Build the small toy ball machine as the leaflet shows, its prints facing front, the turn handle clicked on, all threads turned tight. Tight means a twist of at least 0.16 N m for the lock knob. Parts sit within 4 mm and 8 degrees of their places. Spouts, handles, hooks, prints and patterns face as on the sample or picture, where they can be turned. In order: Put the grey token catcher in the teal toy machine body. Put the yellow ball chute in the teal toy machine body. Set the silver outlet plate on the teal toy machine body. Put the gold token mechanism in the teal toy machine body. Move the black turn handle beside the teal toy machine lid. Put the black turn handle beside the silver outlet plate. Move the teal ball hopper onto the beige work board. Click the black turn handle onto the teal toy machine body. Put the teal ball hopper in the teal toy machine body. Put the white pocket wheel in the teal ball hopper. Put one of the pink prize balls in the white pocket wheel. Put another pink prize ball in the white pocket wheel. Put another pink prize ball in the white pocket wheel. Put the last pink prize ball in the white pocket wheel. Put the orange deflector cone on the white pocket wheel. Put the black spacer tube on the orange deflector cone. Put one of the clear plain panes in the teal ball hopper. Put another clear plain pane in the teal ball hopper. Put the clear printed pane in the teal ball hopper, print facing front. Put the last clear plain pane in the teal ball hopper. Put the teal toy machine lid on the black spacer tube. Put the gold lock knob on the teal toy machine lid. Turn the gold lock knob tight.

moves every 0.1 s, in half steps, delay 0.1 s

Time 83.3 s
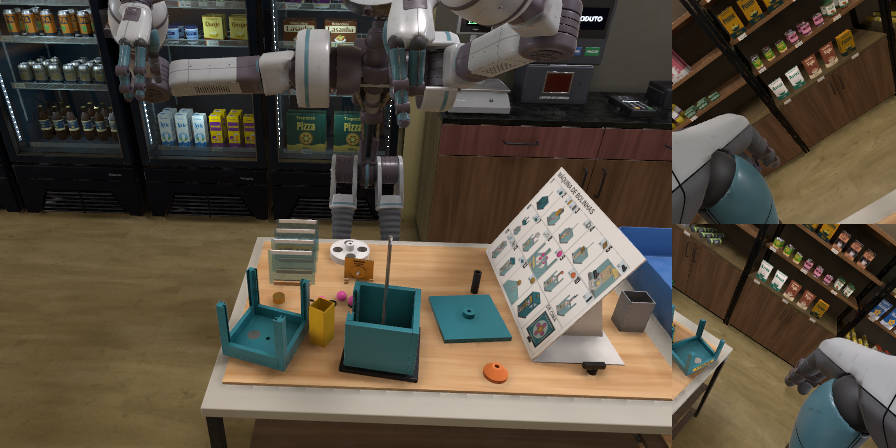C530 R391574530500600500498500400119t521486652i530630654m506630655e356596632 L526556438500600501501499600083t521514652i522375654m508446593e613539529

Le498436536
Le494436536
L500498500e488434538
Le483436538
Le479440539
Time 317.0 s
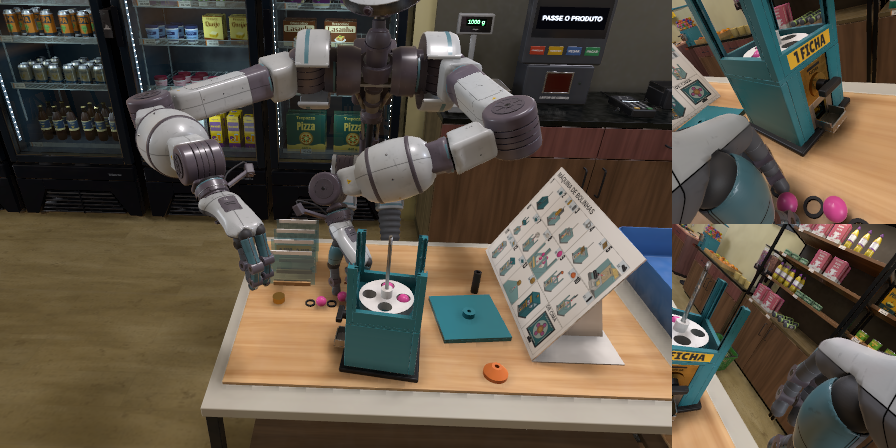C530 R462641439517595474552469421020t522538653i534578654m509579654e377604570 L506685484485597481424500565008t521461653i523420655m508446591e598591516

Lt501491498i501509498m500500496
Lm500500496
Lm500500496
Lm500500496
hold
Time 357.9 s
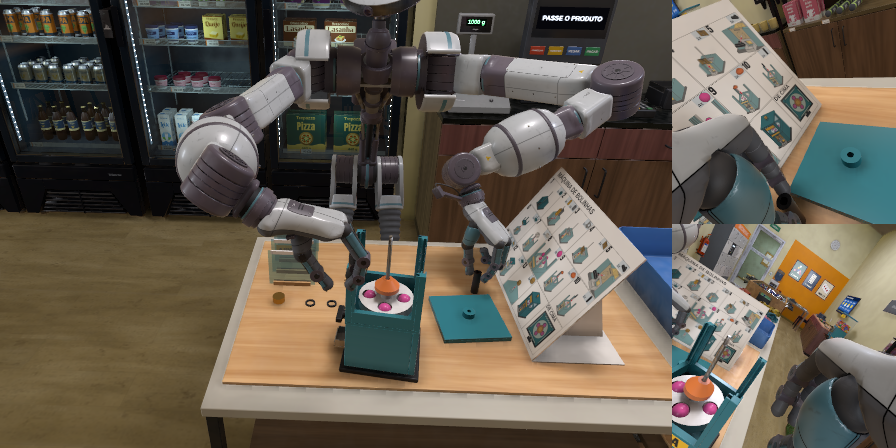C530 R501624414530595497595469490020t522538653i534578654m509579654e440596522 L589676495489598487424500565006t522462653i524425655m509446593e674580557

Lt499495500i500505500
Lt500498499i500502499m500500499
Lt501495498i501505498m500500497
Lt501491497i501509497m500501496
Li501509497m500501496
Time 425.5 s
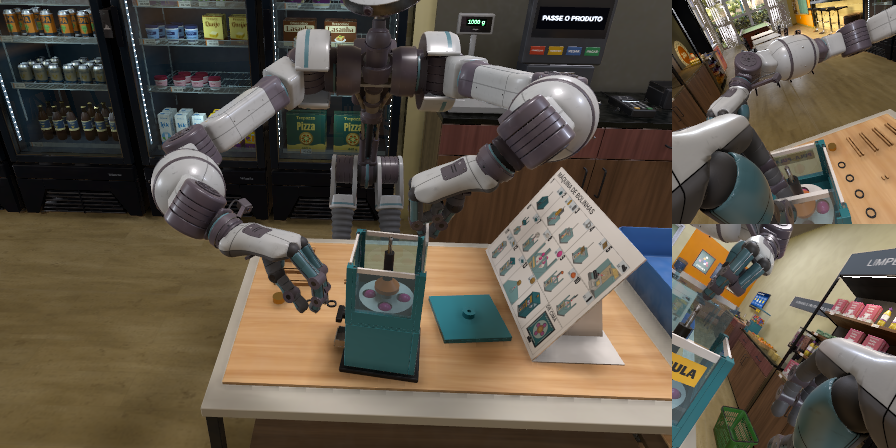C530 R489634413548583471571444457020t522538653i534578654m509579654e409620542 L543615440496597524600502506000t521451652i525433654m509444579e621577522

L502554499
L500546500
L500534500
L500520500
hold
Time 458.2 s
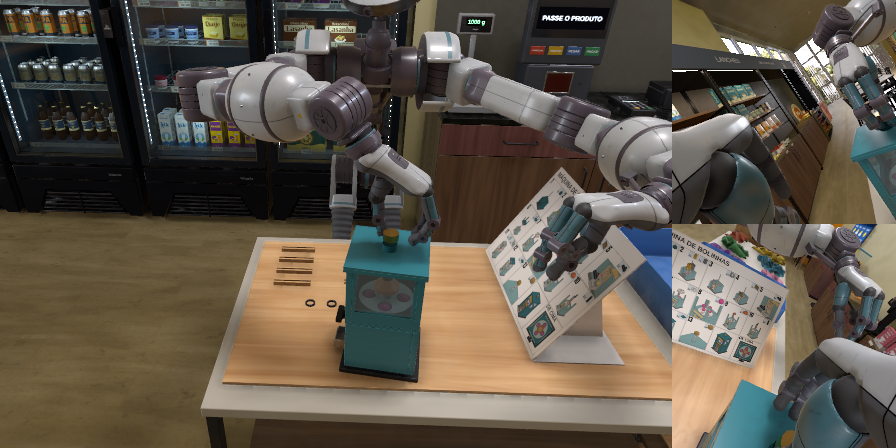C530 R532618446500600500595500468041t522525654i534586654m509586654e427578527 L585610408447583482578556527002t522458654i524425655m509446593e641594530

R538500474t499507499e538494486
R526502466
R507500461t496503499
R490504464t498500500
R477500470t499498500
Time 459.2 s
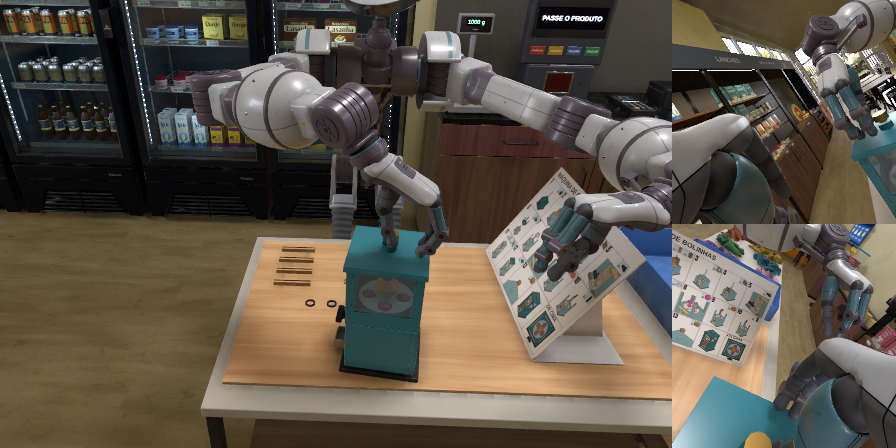C530 R531618436500600500595500468033t518532653i534586654m509586654e432579525 L586610407447583482578556528002t522458654i524425655m509446593e641594530

R492498540t504496501
R511498538t504499500
R523504530t503501500
R534502517t502502500
R540500504t501503500
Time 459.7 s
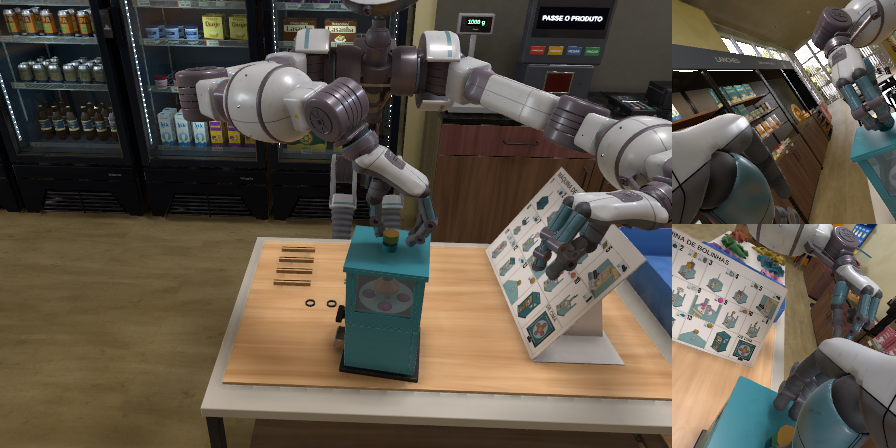C530 R530618445500600500595500468040t522526654i534586654m509586654e425579528 L585610408447583482578556528002t522458654i524425655m509446593e641594530

R540500489t500505499
R534500479t498506499
R522500468t496505499e537496484
R508502460t496504499e532496487
R491502461t496502500
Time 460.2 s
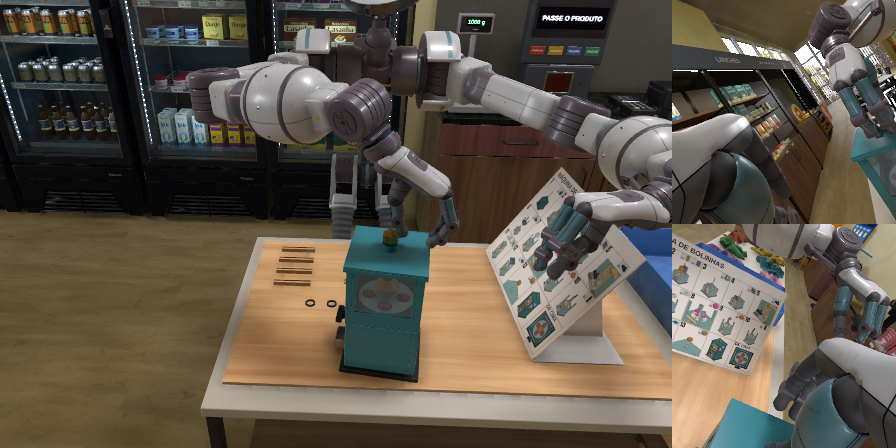C530 R539618442500600500595500468035t525531653i534586654m509586654e433578525 L586610408447583482578556528002t522458654i524425655m509446593e641594530

R476500468t496500500
R464500482t497498500
R460502496t498497500
R461500512t500495501
R465500524t501494501
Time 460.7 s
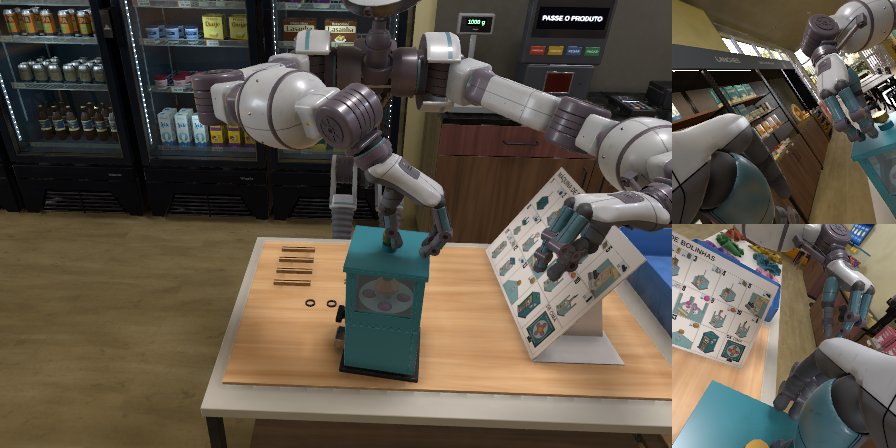C530 R533618435500600500595500468031t519534652i534586654m509586654e434579524 L586610407447583482578556528002t522458654i524425655m509446593e641594530

R476500533t503495501e458496519
R492500540t505496501
R509498539
R523500530t505501500
R536502518t503502500
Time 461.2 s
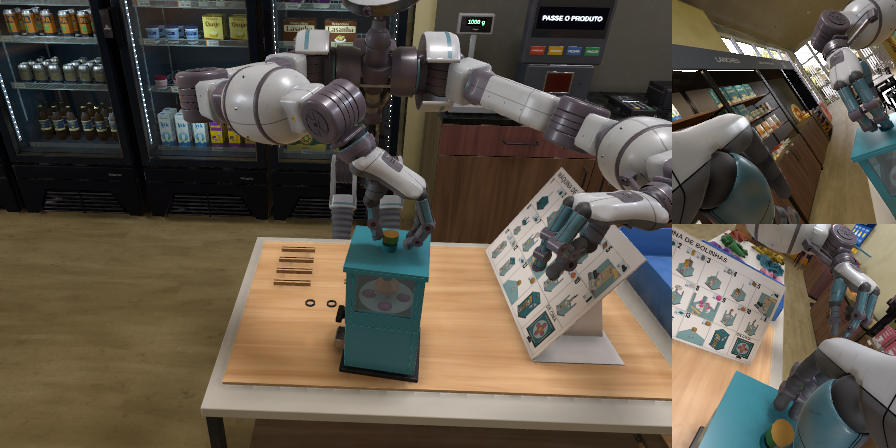C530 R528618443500600500595500468039t520526654i534586654m509586654e425579528 L585610408447583482578556528002t522458654i524425655m509446593e641594530

R543502505t502504500
R540500489
R532500476t499505499e539494483
R521500466t497504499e537492487
R507502461t496503499
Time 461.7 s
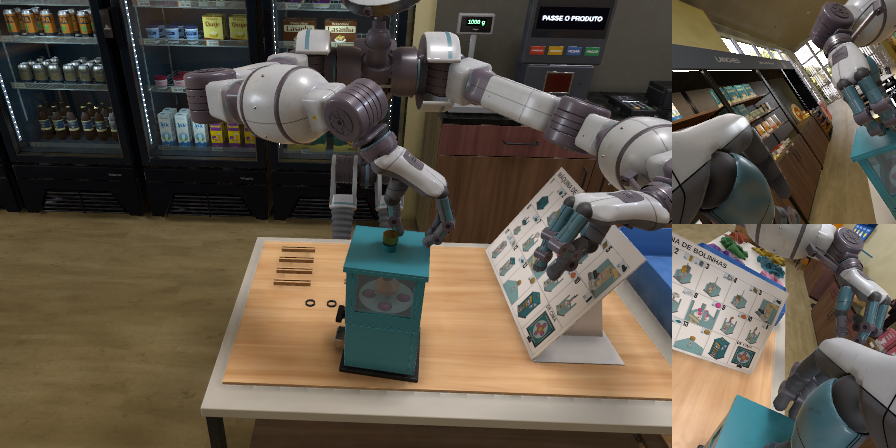C530 R538618443500600500595500468036t525530653i534586654m509586654e433578525 L586610408447583482578556528002t522458654i524425655m509446593e641594530

R490502464t495501500
R478504471
R465500481t497497500
R459500494t498495501
R458500512t499494501
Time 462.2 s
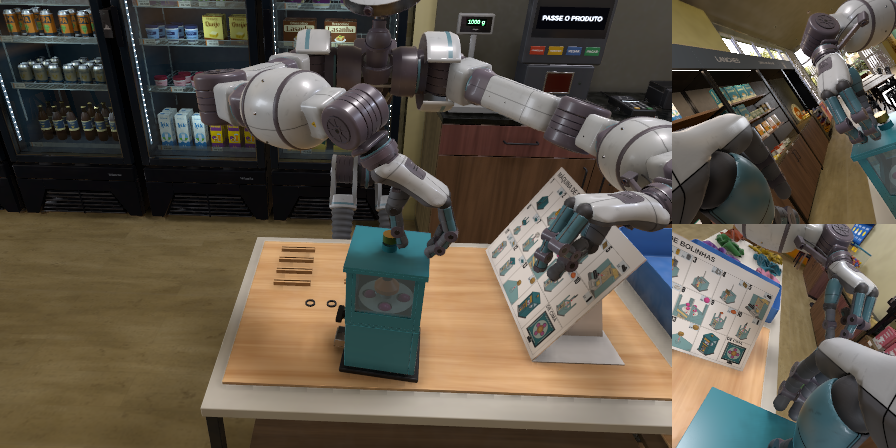C530 R534618435500600500595500468030t519535652i534586654m509586654e434579524 L586610407447583482578556528002t522458654i524425655m509446593e641594530

R463500525t501494501
R476500533t503495501
R490500537t504496501e464494517
R492502529t504498500
R488502514t504500500
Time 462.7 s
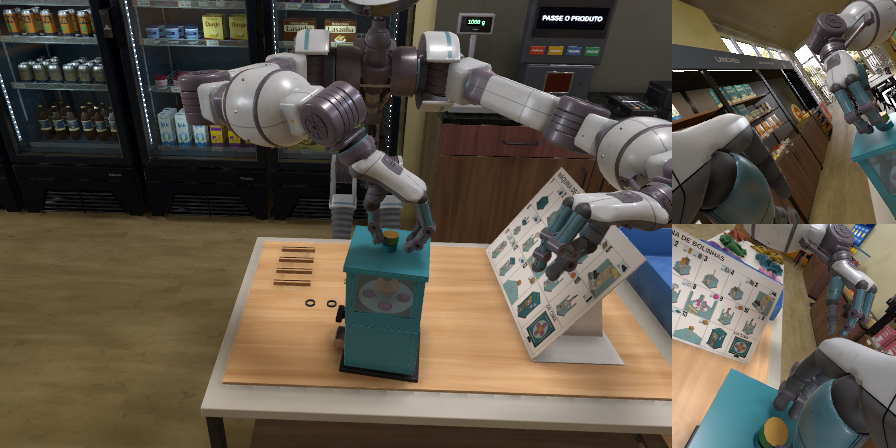C530 R527619442500600500595500468039t520527654i534586654m509586654e424579528 L585610408447583482578556528002t522458654i524425655m509446593e641594530

R490504503t501502499
R495502499t500503500
hold
hold
R508496498
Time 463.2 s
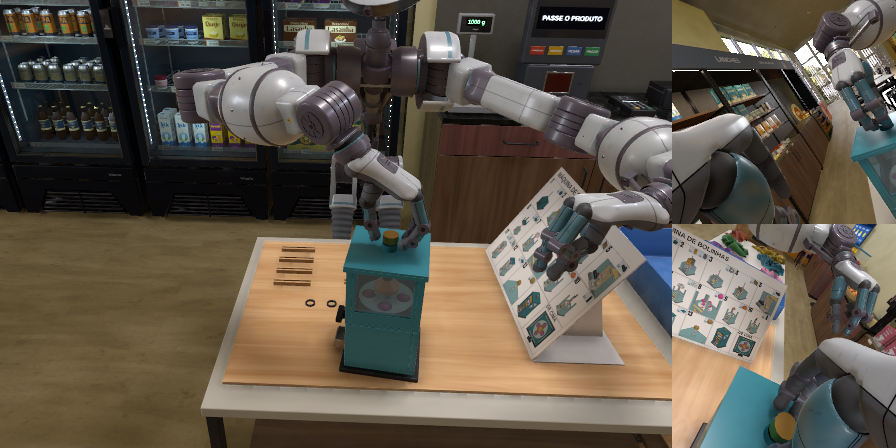C530 R526619443500600500595500468036t522529653i534586654m509586654e423579529 L586610407447583482578556528002t522458654i524425655m509446593e641594530

R516496500
R524498509
R528500518
R536500518t500503499
R542500507t500505499
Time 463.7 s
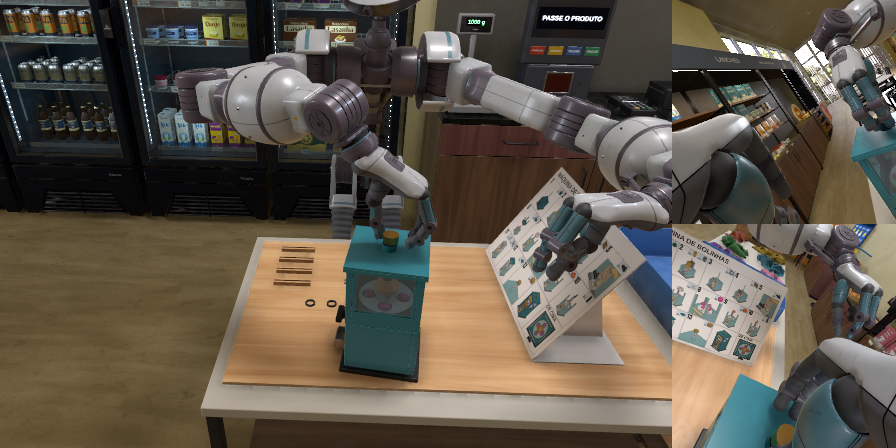C530 R529618444500600500595500468039t521526654i534586654m509586654e425579528 L585610408447583482578556528002t522458654i524425655m509446593e641594530

R543500490t499506499e532490487
R537500475t498507499e541494482
R526500466t497507499e538498486
R508504460t495505499
R491500461t496501499
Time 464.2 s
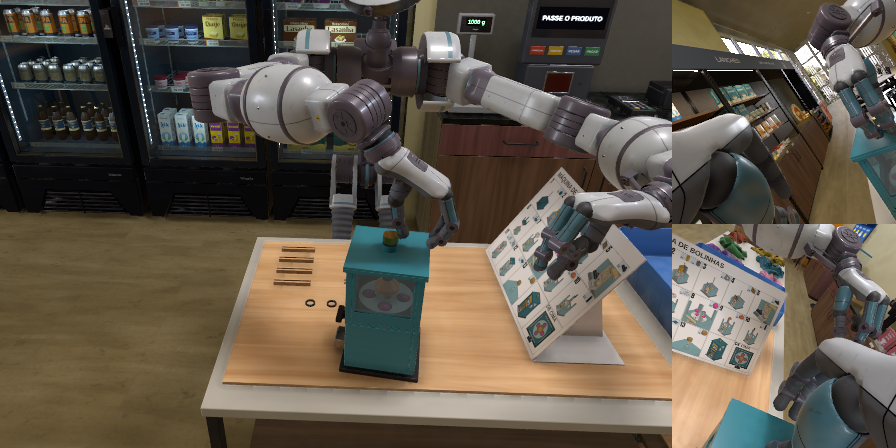C530 R539618442500600501595500468033t523532653i534586654m509586654e433578525 L586610408447583482578556528002t522458654i524425655m509446593e641594530

R475502471t499498500
R466500483t501496501
R460500496t502495501
R461502512t502493501
R463502525t502492501e457498517
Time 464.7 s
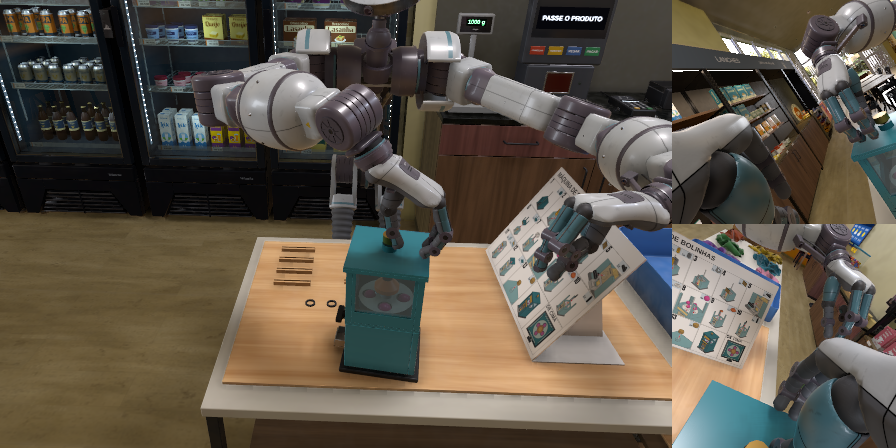C530 R533618435500600500595500468030t520536652i534586654m509586654e434579524 L586610408447583482578556528002t522458654i524425655m509446593e641594530

R474502534t504490502e456494520
R485500542t506491502
R492498533t506495501
R489502516t503499500
R490504503t499503500
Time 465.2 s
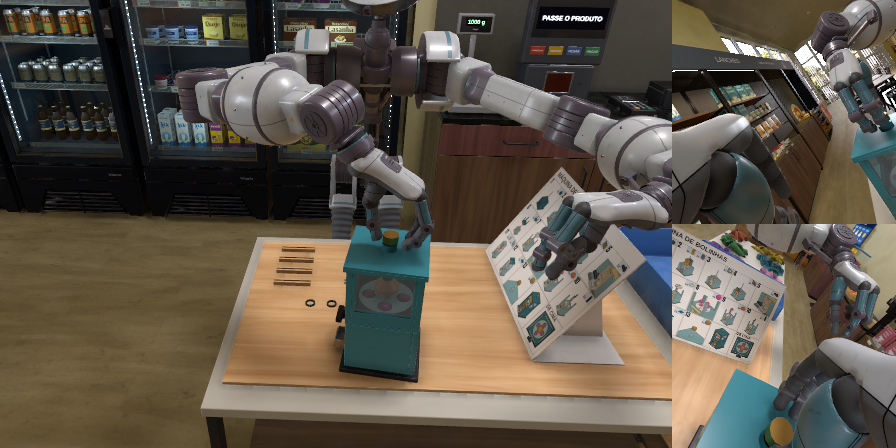C530 R527618442500600500595500468040t523526654i534586654m509586654e424579528 L585610408447583482578556527002t522458654i524425655m509446593e641594530

Rt498504499
R499502498
Rt499502500
Ri500499500m500499500
Rt500504500i500495500m500495500
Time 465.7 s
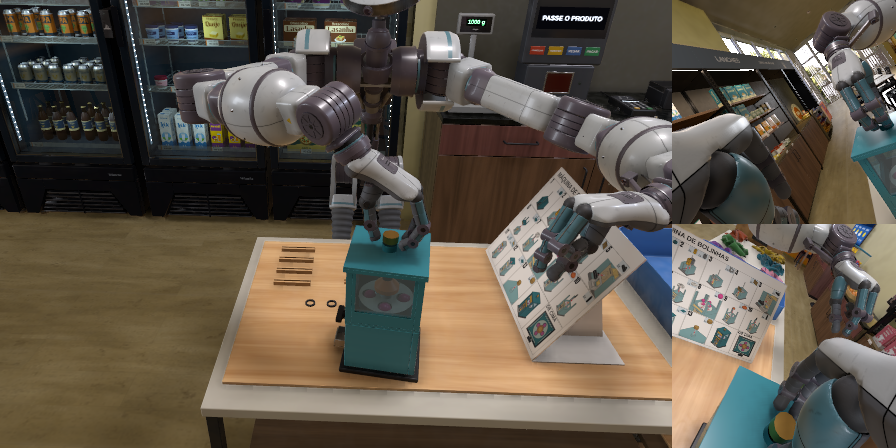C530 R526619443500600500595500468036t522529653i534586654m509586654e423580529 L586610407447583482578556528002t522458654i524425655m509446593e641594530

Rt500505500
Rt500505500i500495500m500495500
Rt500505500i500495500m500495500
Rt500501500i500495500m500495500
Rt500499500i500495500m500495500
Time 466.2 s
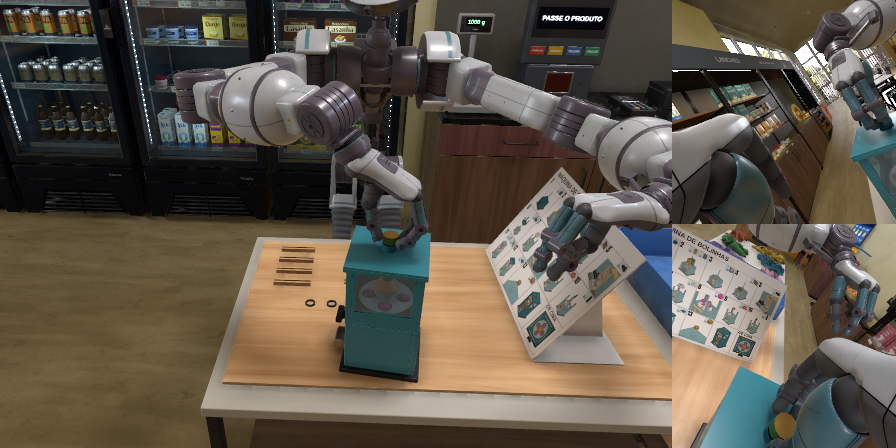C530 R526619443500600500595500468025t522534654i534580655m509580654e423580529 L586610408447583482578556528002t522458654i524425655m509446593e641594530

Rt500502500i500499500m500499500
Rt501516496i499494498m500495497
Rt503530490i498489495m499489494
Rt504538485i498484494m499484492
hold
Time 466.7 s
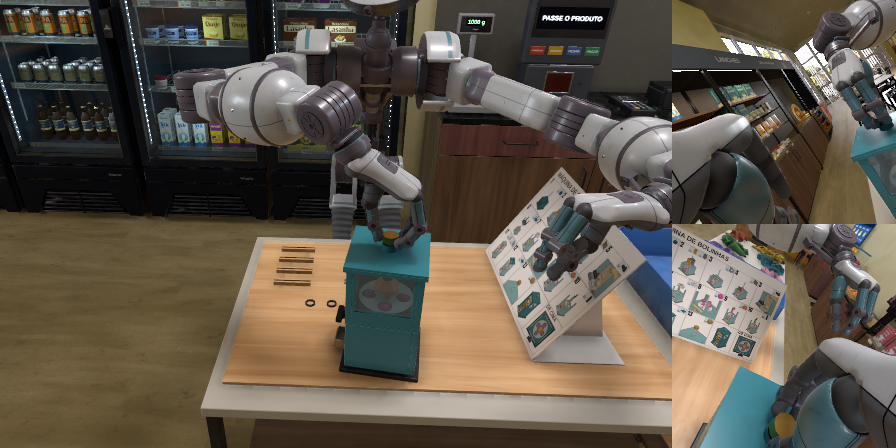C530 R526619443500600500595500468020t522536653i533577654m509577654e423580529 L586610408447583482578556528002t522458654i524425655m509446593e641594530

Ri497483494m499483493
hold
hold
R500498500500522500500
R502498499500546500500
R500498500498564501500e470456520
